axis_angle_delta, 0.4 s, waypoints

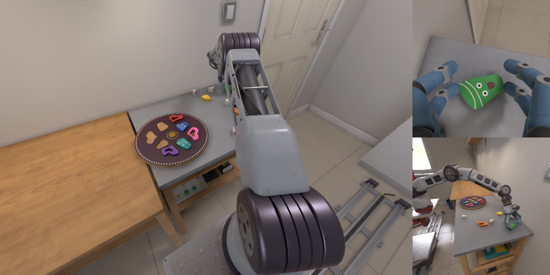R 1024 -467 42, 13 -56 -82, -97 -23 0, 63, tips 18 -40 146, 18 39 147, -18 41 146, -18 -41 146. Camera 303 148 517, 60 -36 -72, -51 -86 0

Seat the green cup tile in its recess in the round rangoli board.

position: -1.1 5.8 3.0; rotation: -0.26 0.24 0.93 14.1; gripper: 6.4; thumb: 0.0 0.0 0.0; index: 0.0 0.0 0.0; middle: 0.0 -0.4 0.0; ring: 0.0 0.4 0.0
